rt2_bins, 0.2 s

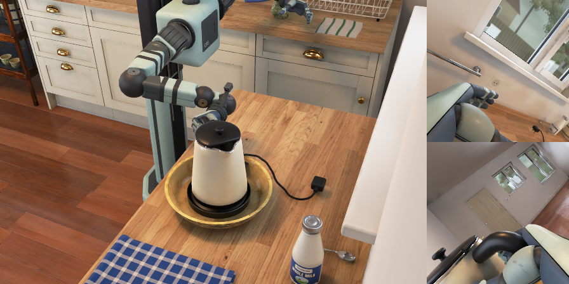R 417 -621 182, 64 -76 12, -77 -64 3, 14, tips 13 5 105, 17 31 59, 5 32 56, -9 30 51. L 451 49 268, 11 -99 -10, -99 -11 5, 81, tips 13 10 103, 18 -89 104, 3 -89 105, -11 -90 102. Camera 893 -1556 951, -35 71 -61, 91 42 -3

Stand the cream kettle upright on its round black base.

0 129 134 126 128 128 128 199 128 128 128 128 128 128 128 128 128 128 128 128 128 128 128 128 128 128 0 128 128 128 128 128 128 128 128 128 128 128 128
